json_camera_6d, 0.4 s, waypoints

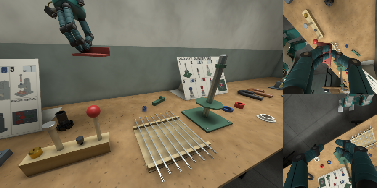R 367 -56 56, 0 92 39, -98 -7 17, 29, tips 0 -23 145, 12 22 146, -12 22 146. L -179 -151 298, 23 94 23, 20 -28 94, 0, tips 0 9 145, 12 -8 146, -12 -8 147. Base. Head 11 23. Camera 283, 0 -92 -39
{"right": {"position": [0.367, -0.056, 0.056], "rotation": [-0.183, 0.382, -0.906, -0.983, -0.069, 0.170], "gripper": 0.029, "thumb": [0.000, -0.023, 0.145], "index": [0.012, 0.022, 0.146], "middle": [-0.012, 0.022, 0.146]}, "left": {"position": [-0.179, -0.151, 0.298], "rotation": [-0.953, 0.172, 0.250, 0.196, -0.282, 0.939], "gripper": 0.000, "thumb": [0.000, 0.009, 0.145], "index": [0.012, -0.008, 0.146], "middle": [-0.012, -0.008, 0.147]}, "base": [0.000, 0.000, 0.000], "head": [0.191, 0.401]}

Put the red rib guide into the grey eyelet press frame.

{"right": {"position": [0.367, -0.055, 0.056], "rotation": [-0.183, 0.382, -0.906, -0.983, -0.069, 0.170], "gripper": 0.029, "thumb": [0.000, -0.024, 0.145], "index": [0.012, 0.023, 0.146], "middle": [-0.012, 0.023, 0.146]}, "left": {"position": [-0.179, -0.151, 0.298], "rotation": [-0.953, 0.176, 0.248, 0.191, -0.287, 0.939], "gripper": 0.000, "thumb": [0.000, -0.012, 0.134], "index": [0.012, 0.010, 0.137], "middle": [-0.012, 0.012, 0.136]}, "base": [-0.013, 0.009, 0.042], "head": [0.191, 0.401]}
